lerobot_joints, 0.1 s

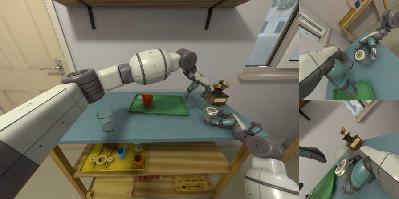R joints 51 14 7 110 46 -52 58, 837 -218 919, 49 85 -20, 87 -50 1, 94, tips 21 0 153, 34 115 155, 9 115 154. L joints 127 22 -81 83 84 -62 -9, 858 -103 1028, 21 8 -97, -39 92 -1, 103, tips 21 3 154, 33 -120 155, 9 -121 154. Torso joints 327. Camera 253 23 1305, 85 22 -47, 26 -97 0
{"right_j1.pos": 50.5, "right_j2.pos": 14.1, "right_j3.pos": 6.8, "right_j4.pos": 110.1, "right_j5.pos": 45.7, "right_j6.pos": -52.0, "right_j7.pos": 58.1, "right_grip.pos": 79, "right_thumb_x.pos": 21.2, "right_thumb_y.pos": 0.5, "right_thumb_z.pos": 153.2, "right_index_x.pos": 33.5, "right_index_y.pos": 115.2, "right_index_z.pos": 154.6, "right_middle_x.pos": 9.2, "right_middle_y.pos": 115.3, "right_middle_z.pos": 154.3, "left_j1.pos": 127.2, "left_j2.pos": 22.0, "left_j3.pos": -80.8, "left_j4.pos": 83.1, "left_j5.pos": 83.8, "left_j6.pos": -62.1, "left_j7.pos": -8.5, "left_grip.pos": 86, "left_thumb_x.pos": 21.3, "left_thumb_y.pos": 2.5, "left_thumb_z.pos": 153.5, "left_index_x.pos": 33.4, "left_index_y.pos": -120.3, "left_index_z.pos": 155.1, "left_middle_x.pos": 8.6, "left_middle_y.pos": -120.6, "left_middle_z.pos": 154.3, "t1.pos": 327.4}

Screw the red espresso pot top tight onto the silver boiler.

{"right_j1.pos": 50.8, "right_j2.pos": 14.1, "right_j3.pos": 6.9, "right_j4.pos": 110.4, "right_j5.pos": 45.5, "right_j6.pos": -52.3, "right_j7.pos": 58.4, "right_grip.pos": 79, "right_thumb_x.pos": 21.3, "right_thumb_y.pos": 1.2, "right_thumb_z.pos": 153.2, "right_index_x.pos": 33.5, "right_index_y.pos": 114.5, "right_index_z.pos": 154.6, "right_middle_x.pos": 9.2, "right_middle_y.pos": 114.5, "right_middle_z.pos": 154.3, "left_j1.pos": 126.7, "left_j2.pos": 27.0, "left_j3.pos": -79.2, "left_j4.pos": 83.8, "left_j5.pos": 87.6, "left_j6.pos": -63.9, "left_j7.pos": -11.9, "left_grip.pos": 82, "left_thumb_x.pos": 21.3, "left_thumb_y.pos": -1.5, "left_thumb_z.pos": 154.5, "left_index_x.pos": 33.4, "left_index_y.pos": -117.3, "left_index_z.pos": 155.1, "left_middle_x.pos": 8.6, "left_middle_y.pos": -117.6, "left_middle_z.pos": 154.3, "t1.pos": 324.5}
